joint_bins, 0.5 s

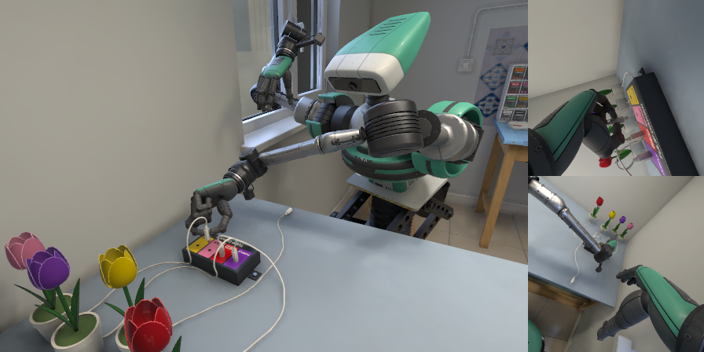R joints 145 64 -64 126 110 -101 53, 366 -163 296, 0 0 -100, 96 29 0, 96, tips 15 -12 123, 21 106 124, 4 106 125, -13 107 122, -28 104 102. L joints 127 6 -117 81 41 -77 35, 714 36 79, 48 74 -46, -85 53 -2, 1, tips 18 -35 106, 19 -57 108, 7 -45 63, -10 -43 56, -22 -42 51. Torso joints 106. Base. Camera 862 532 420, -48 -79 -38, -84 54 -6

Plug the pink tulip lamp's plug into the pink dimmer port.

129 127 128 127 128 127 128 255 128 128 128 128 128 128 128 128 128 128 128 128 128 128 128 116 129 131 128 114 124 131 0 128 128 128 128 128 128 128 128 128 128 128 128 128 128 128 127 128 128 128
